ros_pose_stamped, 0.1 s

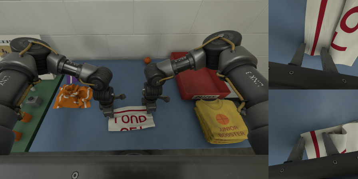R 419 -86 814, 0 0 -100, -100 -10 0, 44. L 393 137 814, 0 0 -100, -99 -15 0, 38. Base. Head 0 54. Camera 122 0 1430, 58 0 -81, 0 -100 0
right_pose: {position: {x: 0.4186, y: -0.0857, z: 0.8136}, orientation: {x: 0.740, y: -0.672, z: 0.000, w: 0.001}}
right_gripper: {position: 0.0439}
left_pose: {position: {x: 0.3927, y: 0.1367, z: 0.8136}, orientation: {x: -0.759, y: 0.652, z: 0.002, w: 0.001}}
left_gripper: {position: 0.0380}
base: {forward: 0.0000, left: 0.0000, turn_left: 0.000}
head: {pan: -0.001, tilt: 0.949}

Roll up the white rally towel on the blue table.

right_pose: {position: {x: 0.4187, y: -0.0856, z: 0.8115}, orientation: {x: 0.741, y: -0.672, z: -0.001, w: 0.002}}
right_gripper: {position: 0.0379}
left_pose: {position: {x: 0.3928, y: 0.1368, z: 0.8115}, orientation: {x: -0.758, y: 0.652, z: 0.002, w: 0.001}}
left_gripper: {position: 0.0342}
base: {forward: -0.0002, left: 0.0000, turn_left: 0.000}
head: {pan: -0.002, tilt: 0.949}
